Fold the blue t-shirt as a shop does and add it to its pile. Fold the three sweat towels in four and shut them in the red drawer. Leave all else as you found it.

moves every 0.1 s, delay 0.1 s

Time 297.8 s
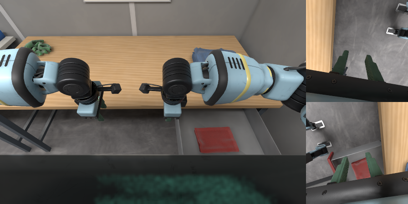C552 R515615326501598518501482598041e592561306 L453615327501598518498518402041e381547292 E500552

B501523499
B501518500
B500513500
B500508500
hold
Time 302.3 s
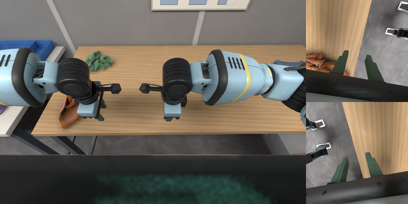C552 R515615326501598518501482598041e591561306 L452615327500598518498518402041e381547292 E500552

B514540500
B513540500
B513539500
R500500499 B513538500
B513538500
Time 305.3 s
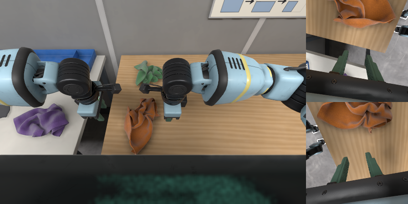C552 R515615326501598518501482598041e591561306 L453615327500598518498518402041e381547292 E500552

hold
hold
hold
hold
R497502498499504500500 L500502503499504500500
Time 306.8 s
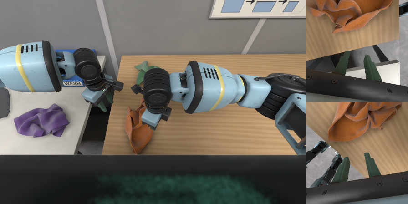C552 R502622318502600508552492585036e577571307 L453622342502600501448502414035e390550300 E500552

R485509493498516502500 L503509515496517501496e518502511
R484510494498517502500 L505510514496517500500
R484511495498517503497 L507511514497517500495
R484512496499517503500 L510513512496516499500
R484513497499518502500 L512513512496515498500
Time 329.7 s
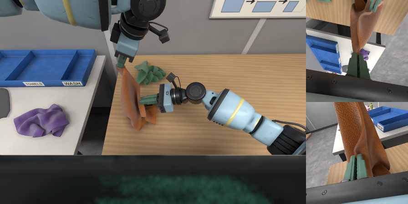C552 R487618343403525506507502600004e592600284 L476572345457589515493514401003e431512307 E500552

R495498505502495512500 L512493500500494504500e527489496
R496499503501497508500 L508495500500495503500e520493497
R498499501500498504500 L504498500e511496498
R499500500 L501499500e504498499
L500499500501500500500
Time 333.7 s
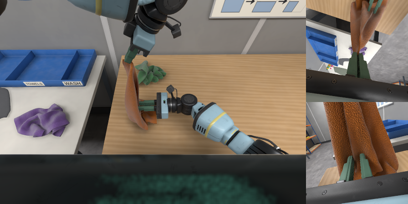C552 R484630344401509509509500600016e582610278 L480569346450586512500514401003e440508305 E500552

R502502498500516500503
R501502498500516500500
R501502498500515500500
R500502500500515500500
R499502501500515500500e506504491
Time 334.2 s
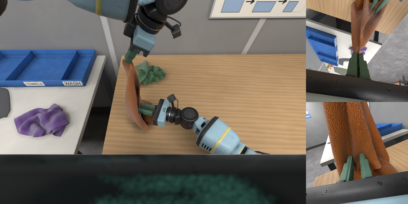C552 R484631344407509537537500593019e587615268 L480569346450586512500514401003e440508305 E500552

R497502502500516500500
R497502502500516500497
R497501502500515501500
R498502502500514501500e503492512
R499502501500509500500
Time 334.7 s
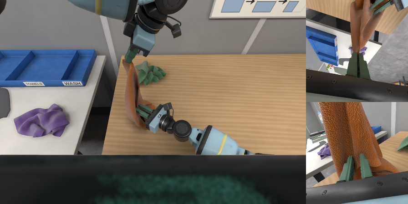C552 R483632344421508561561500579016e590613270 L480569345450586512500514401003e440508305 E500552

hold
hold
R500500500500500500503
hold
hold
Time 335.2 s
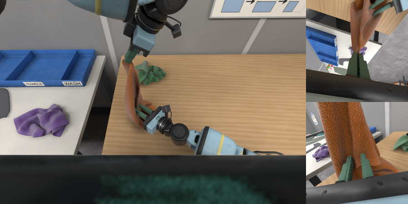C552 R483632344423509564564500577019e590612271 L480569345450586512500514401003e440508305 E500552

R500500500500500500497
hold
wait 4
R500500500500500500503
hold
hold
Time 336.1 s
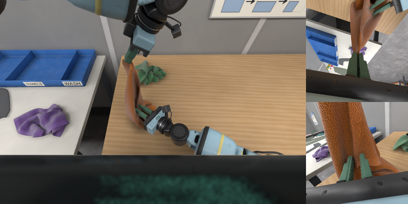C552 R483632344423509564564500577019e590612271 L480569345450586512500514401003e440508305 E500552

R499500502500500500497
R498500503500500500491
R498500503
R500500502500500500495
R501500502500500500495
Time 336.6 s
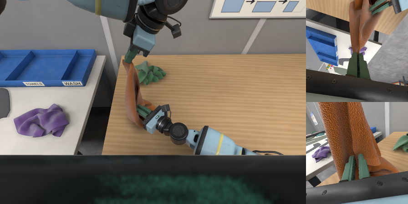C552 R482632345423509564564500577003e589612271 L480569345450586512500514401003e440508305 E500552

R502500502
hold
hold
hold
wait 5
R500499500500497500500 L500499500
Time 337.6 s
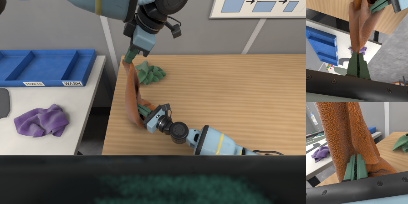C552 R483632346423509563563500577003e589612271 L480569345450586512500514401003e440508305 E500552

R501497500500493499500 L499498500
R502496500500488499500 L498497500500500499500
R502495500500485499500 L497496500501500499500
R502496499500484498500 L497496500501500499500
R503493500500484498500 L497495500501500498500
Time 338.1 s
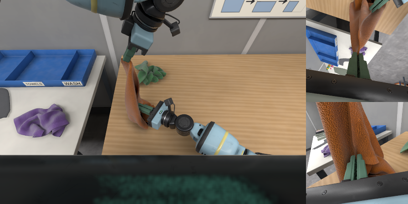C552 R483630346411511545545499589003e588614269 L479567345451586513500515401003e438507305 E500552

R503494500500484499500 L497496500
R502494499500483499500 L497496500501500499500
R502495498500483499500e497488518 L497496500501500499500
R504493499500484498500e499486520 L497495500501500498500
R507491499500486496500e503484519 L496495501501500498500
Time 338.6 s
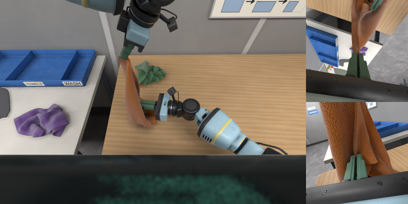C552 R485627346402513516516499599003e587609277 L478565346454588515500517401003e434505304 E500552

R510489499499490493500 L494495501501500498500
R516484501500495489500 L493492501502501496500
R519482500500498485500 L492492500502501495500
R521479501500500484500 L491492500502501495500
R522478501501501484500 L491492501503501496500
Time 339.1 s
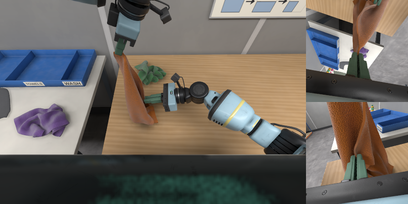C552 R495617346407537508507497600003e598595286 L473561346461590519500520402003e427504302 E500552

R522479501501501484500 L490492501503500496500
R522479501501501484500 L491492501502500495500
R522477501500500483500 L491492501502501495500
R520475500500501483500 L490492501502501495500
R517471501502501484500 L490491501502501496500
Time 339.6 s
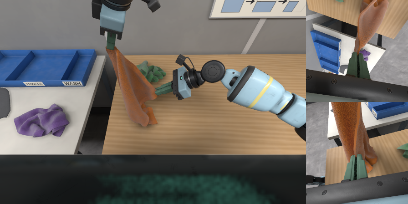C552 R507604347423563511508493599003e609576292 L468556347470593523501524403003e417502299 E500552

R514468501503501484500e505463512 L491491501503501496500
R513467501503502484500e501462513 L492491502503501495500
R512465501503502484500 L491491502502501495500
R512465501503502484500 L491491501502501496500
R512464502503502484500 L491491501503502496500
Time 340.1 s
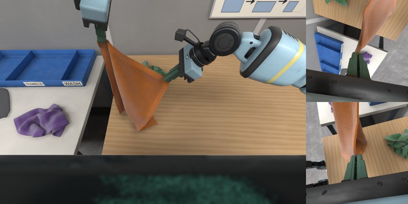C552 R514587347443580517509486599003e609557298 L464552347477593527501528404003e408502296 E500552

R511465502503502484500 L491491501503501495500
R509465501503502484500 L492492501502501495500e487498492
R506465501504501484500 L493494502502501496500
R503465502505501484500 L493496502502501496500
R501466502505501485500 L493496502501502496500
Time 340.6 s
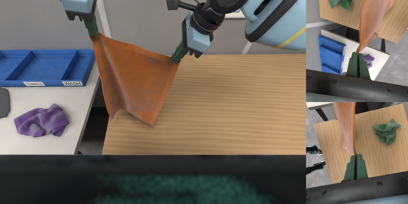C552 R518568348470592524506477597003e601539303 L459548348486594532501532405003e401502292 E500552

R501465502505501485500e478464505 L493496501501502496500
R501465502505501484500 L493496501502501496500
R501465501505501485500 L494496501502501496500
R501472501504501488500 L495497501501501496500
R501480501503500491500 L497498501
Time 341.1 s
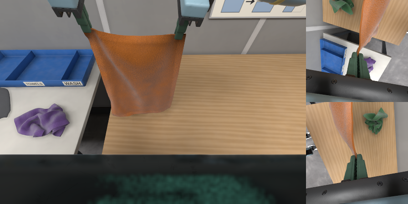C552 R519548349497594533500467594003e590522305 L456546349494594534501534406003e395504290 E500552

R501490501502500495500
L500499501
hold
R500500500
hold
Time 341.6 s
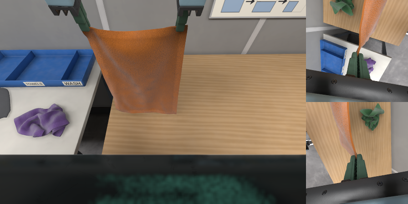C552 R519547349500594534499466594003e587519305 L456546349494594534501534406003e394504289 E500552

hold
hold
hold
hold
hold
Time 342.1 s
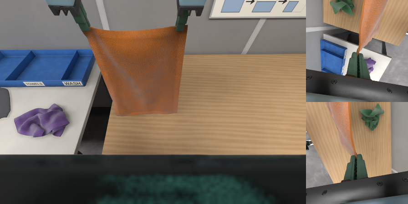C552 R519547349500594534499466594003e587519305 L456546349494594534501534406003e394504289 E500552

B500499500
B500497500
B501494500
B501492500
B502490500
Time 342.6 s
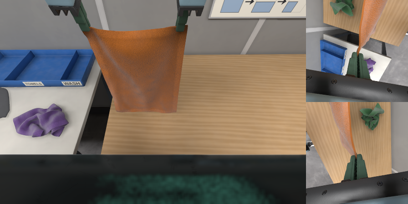C552 R519547349500594534499466594003e588519305 L456546349494594534501534406003e395504289 E500552

B502487500
B502485500
B502483500
B502481500
B503479500
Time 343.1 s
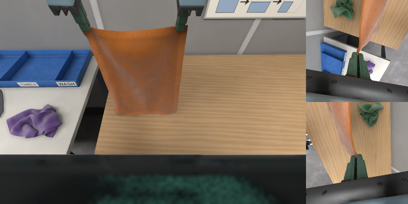C552 R519547349500594534499466594003e588519305 L456546349494594534501534406003e394504289 E500552

B503478500
B503476500
B503474500
B504472501
B504470501
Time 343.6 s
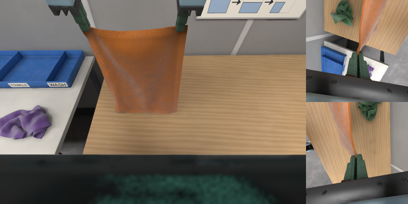C552 R519547349500594534499466594003e588519305 L456546349494594534501534406003e395504290 E500552

B504468500
B505467500
B505466500
B505465500
B504464500
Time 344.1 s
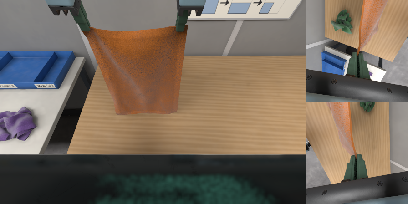C552 R519547349500594534499466594003e588519305 L456546349494594534501534406003e394504289 E500552

B505463500
B505462500
B505461500
B505461500
B505460501
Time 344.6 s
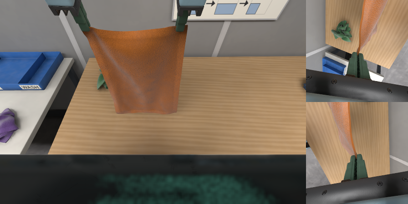C552 R519547349500594534499466594003e587519305 L456546349494594534501534406003e394504289 E500552

B506460501
B506460500
B505459500
B505459500
B505460500
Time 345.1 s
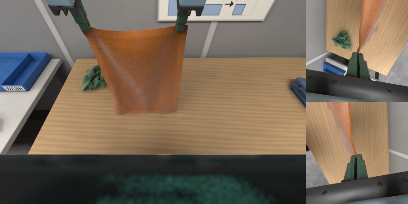C552 R519547349500594534499466594003e588519305 L456546349494594534501534406003e394504289 E500552

B505461500
B505461500
B506461500
B506462500
B505463501
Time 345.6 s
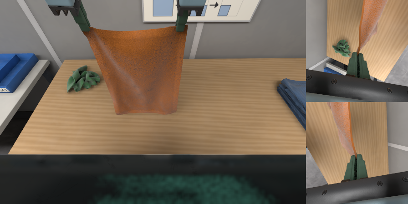C552 R519547349500594534499466594003e587519305 L456546349494594534501534406003e394504289 E500552

B504464501
R499499499 B504465500
B505466500
B505467500
B504469500
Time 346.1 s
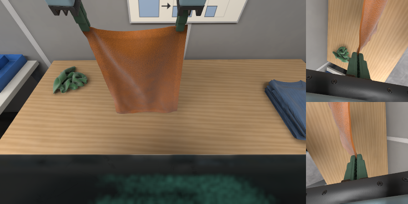C552 R519547349500594534499466594003e587519305 L456546349494594534501534406003e394504289 E500552

B504470500
B504472500
B503474500
B503476500
B503478500
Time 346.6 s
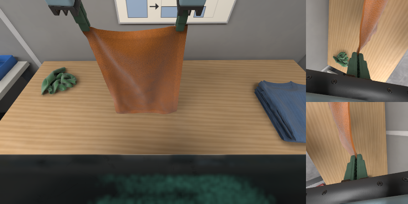C552 R519547349500594534499466594003e586519305 L456546349494594534501534406003e393504289 E500552

B503479500
B502481500
B502483501
B502486500
B502488500
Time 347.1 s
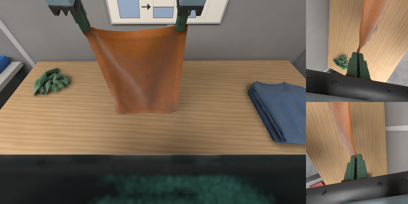C552 R519547349500594534499466594003e587519305 L455546349494594534501534406003e394504289 E500552

B501491500
B501493500
B501495500
B501497500
hold
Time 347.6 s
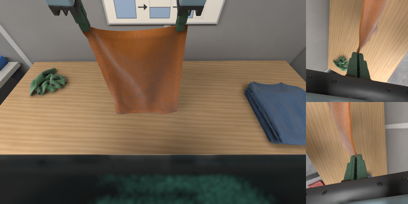C552 R519547349500594534499466594003e587519305 L456546349494594534501534406003e394504289 E500552

hold
hold
hold
hold
hold
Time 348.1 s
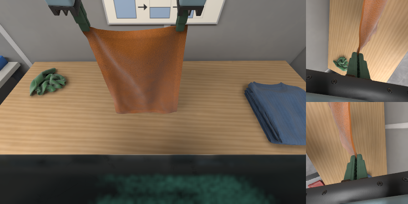C552 R519547349500594534499466594003e587519305 L456546349494594534501534406003e394504289 E500552

hold
hold
hold
hold
hold
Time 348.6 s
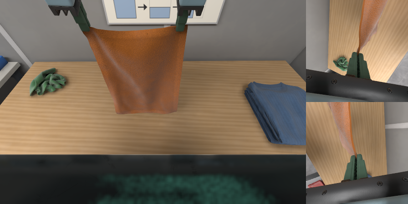C552 R519547349500594534499466594003e587519305 L456546349494594534501534406003e394504289 E500552

hold
R498501494 L498501494
R497501487 L496501487
R495502480501500500500 L493501480501500500500
R493502475 L491502475
R492503473501500500500 L491503473
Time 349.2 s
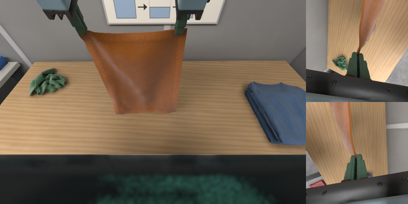C552 R517548343500594535499465594003e588519304 L453547343494594535501535406003e389504285 E500552

R492503473e501490496 L491503473501500500500
R493503473e501483493 L492503473
R493502472501500500500e499486495 L491502473
R493503472e497492498 L491503472500500500500e485501484
R492504473 L491504473e485502484
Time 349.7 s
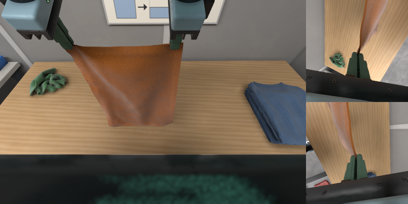C552 R512549328500593536500464593003e588514303 L448548328494593536501536407003e380506278 E500552

R492502474501500500500 L491503474501501500500e486503484
R493503475 L492503475e486504485
R495506480 L493505480e490505490
R497506488 L496505488e493503493
R498509497 L499509497500500500500
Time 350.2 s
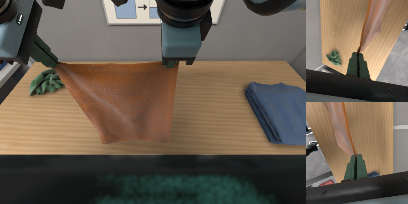C552 R509551316500593537500463593003e585512303 L444550315494593537500537407003e374508271 E500552

R499511504 L500511505
R500516514 L500516514
R500517522 L500518521
R500517526 L500518526
R500517528 L499516529
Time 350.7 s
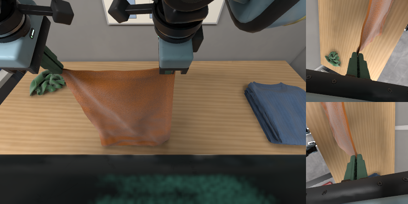C552 R508559322500593537500463593003e585517305 L444558322494593537500537407003e375511276 E500552

R499515530 L500515529
R499514530 L500515529e507504512
R500515529 L500515529e508504512
R500516529500500500500 L500515529e507506512
R499516528499500500500 L500517528500500500500e508507513
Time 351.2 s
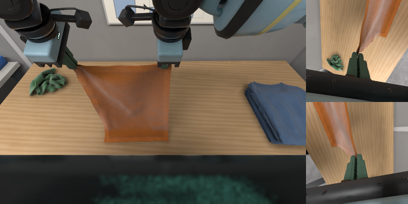C552 R509567338500593537500463593003e585524307 L444567337494593537500537407003e379515282 E500552

R499519527 L499519527499500500500e509508514
R499519527499500500500 L499519527498500500500e509509514
R499517527499500501500e494517504 L500518527e510508514
R500520526 L500520526499500500500
R500522524499500500500 L500522525
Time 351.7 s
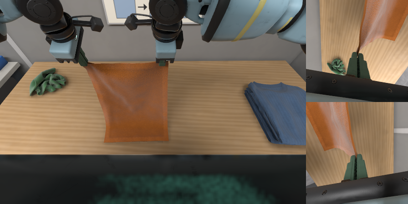C552 R508578353500594534500466594003e581533310 L444577353494594534500534406003e385519291 E500552

R499522524499500500500 L500522524499500499500
R499523524499500500500 L500523523
R499524523499500500500 L500523523499500500500
R500523523499500500500 L500523523
R500523523499500500500 L500523523499500500500e514510513
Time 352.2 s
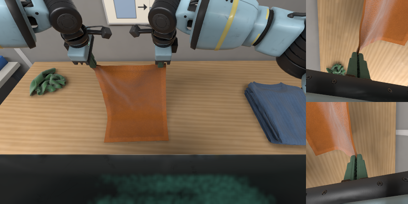C552 R508590366500595532500468595003e576540312 L444589366495595531500531405003e391527298 E500552

R500524523 L500524523
R500524523 L500524523
R499523523 L500523522
R499524522e482511500 L500524522
R499525522e480511500 L500525523
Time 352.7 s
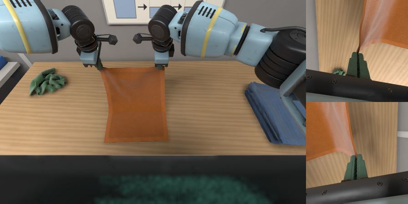C552 R508603378500595531499469595003e567548312 L444602378495595530500530405003e399534304 E500552

R499524523 L500524523
R500526521 L500525521
R500519517 L500519517
R500513512 L500513512
R499507506 L499507506
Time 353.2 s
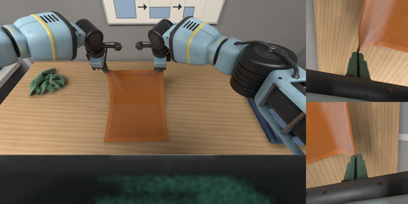C552 R508615389500595531499469595003e556554312 L444615389495595530500530405003e408543308 E500552

hold
hold
hold
hold
hold
